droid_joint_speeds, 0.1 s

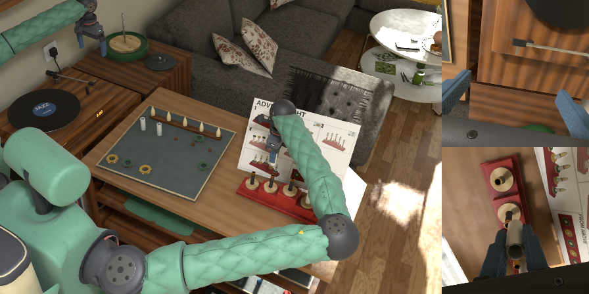R joints 116 57 -109 103 -76 89 -49, 766 -360 205, 0 0 -100, 100 3 0, 20. L joints 110 57 -97 76 98 -102 20, 859 545 290, 0 0 -100, 0 100 0, 110. Torso joints 495. Camera -398 -708 1361, 66 32 -69, 49 -87 6

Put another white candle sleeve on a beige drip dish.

[0.09, 0.27, 0.01, -0.08, -0.03, 0.18, -0.32, 0.90, 0.01, -0.01, 0.00, -0.01, 0.00, -0.01, 0.00, 0.00, -0.009]
